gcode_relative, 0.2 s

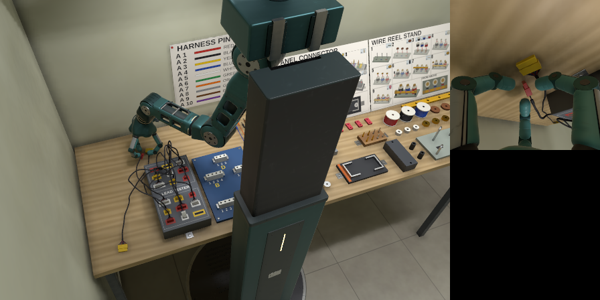R 386 291 797, -28 22 -93, -95 -22 23, 35, tips 0 -25 137, 22 13 136, -23 13 136. Base. Camera -630 386 1924, 61 -26 -75, -38 -93 2

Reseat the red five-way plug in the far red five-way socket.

G91 G1 X0.0 Y0.0 Z0.0 A0.0 B0.0 C0.0 S35.8
